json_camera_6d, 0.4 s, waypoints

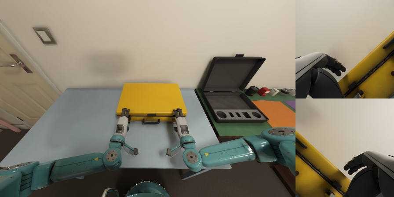R 161 122 572, 0 -7 100, 0 -100 -7, 90, tips 15 -6 125, 21 99 125, 4 99 126. L -118 121 575, 1 -6 100, -1 100 6, 90, tips 15 6 124, 21 -99 125, 4 -99 126. Base. Head 1 46. Camera 579, 0 -70 -72
{"right": {"position": [0.161, 0.122, 0.572], "rotation": [-1.000, 0.001, 0.000, -0.001, -0.998, -0.070], "gripper": 0.090, "thumb": [0.015, -0.006, 0.125], "index": [0.021, 0.099, 0.125], "middle": [0.004, 0.099, 0.126]}, "left": {"position": [-0.118, 0.121, 0.575], "rotation": [1.000, 0.012, -0.006, -0.012, 0.998, 0.064], "gripper": 0.090, "thumb": [0.015, 0.006, 0.124], "index": [0.021, -0.099, 0.125], "middle": [0.004, -0.099, 0.126]}, "base": [0.000, 0.000, 0.000], "head": [0.009, 0.801]}

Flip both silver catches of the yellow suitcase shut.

{"right": {"position": [0.162, 0.121, 0.574], "rotation": [-1.000, -0.001, 0.001, 0.001, -0.998, -0.070], "gripper": 0.089, "thumb": [0.015, -0.006, 0.125], "index": [0.021, 0.099, 0.126], "middle": [0.004, 0.099, 0.126]}, "left": {"position": [-0.117, 0.119, 0.577], "rotation": [1.000, 0.010, -0.004, -0.010, 0.998, 0.068], "gripper": 0.090, "thumb": [0.015, 0.006, 0.124], "index": [0.021, -0.098, 0.125], "middle": [0.004, -0.099, 0.126]}, "base": [0.000, 0.000, 0.000], "head": [0.009, 0.803]}
